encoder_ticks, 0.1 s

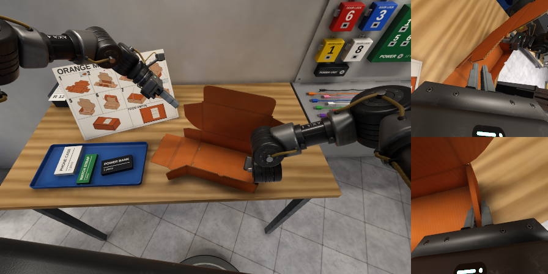R joints 79 11 -121 105 -71 -50 18, 511 -145 40, 53 -11 -84, -19 -98 1, 9. L joints 97 32 -124 72 -25 47 -89, 626 179 212, -7 -70 -71, -86 -31 40, 7. Torso joints 858. Base. Head 7 53. Camera 124 9 696, 60 7 -79, 12 -99 0
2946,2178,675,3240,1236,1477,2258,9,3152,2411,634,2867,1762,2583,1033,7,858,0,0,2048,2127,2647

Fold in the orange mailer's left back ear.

2944,2175,672,3235,1235,1474,2257,0,3133,2405,643,2844,1730,2579,1104,9,858,0,0,2048,2127,2646
